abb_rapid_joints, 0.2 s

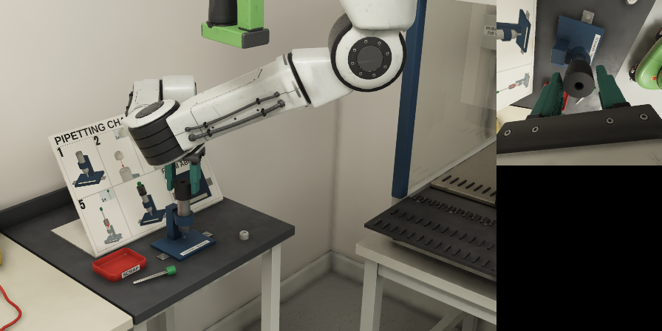R joints -46 64 88 81 -64 -87 -157, 841 3 162, 0 0 -100, -84 -54 0, 49. Torso joints 578. Base. Camera -357 832 840, 70 -60 -40, -65 -76 0
MoveAbsJ [-46.2,64.1,88.5,80.8,-63.9,-87.3,-157.4], vmax, fine, tool0;
g_MoveTo 48.5;
Set_torso [578.2];
Set_base [0.0,0.0,0.0];

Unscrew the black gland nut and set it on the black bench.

MoveAbsJ [-46.0,66.5,91.7,80.4,-66.9,-84.5,-128.1], vmax, fine, tool0;
Set_torso [579.2];
Set_base [-0.1,0.0,0.0];
